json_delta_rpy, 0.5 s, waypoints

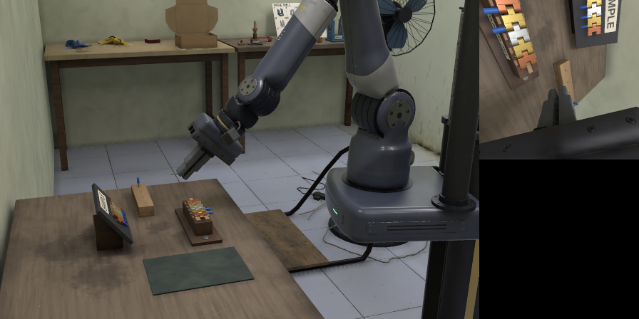R 508 110 89, 69 1 -72, 69 29 67, 4. Camera 454 1231 490, -5 -95 -32, -100 6 0

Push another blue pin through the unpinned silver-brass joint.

{"arm": {"position": {"x": -59.7, "y": 32.3, "z": -16.8}, "rotation": {"roll": -32.2, "pitch": 9.6, "yaw": 41.8}, "grip": 0.02}}
